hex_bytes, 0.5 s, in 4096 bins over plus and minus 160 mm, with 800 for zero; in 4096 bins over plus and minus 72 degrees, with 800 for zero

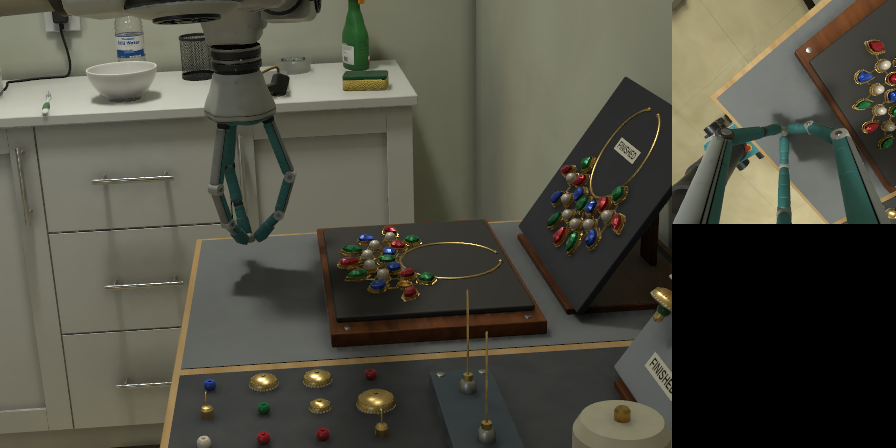R -126 444 1291, 0 100 0, 44 0 -90, 10, tips 0 -11 199, 10 6 199, -10 6 199. Base. Camera 489, -1 32 95, 100 4 0

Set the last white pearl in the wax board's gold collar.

A52D0177C800800800F588008008007F38047FE800800800800800800
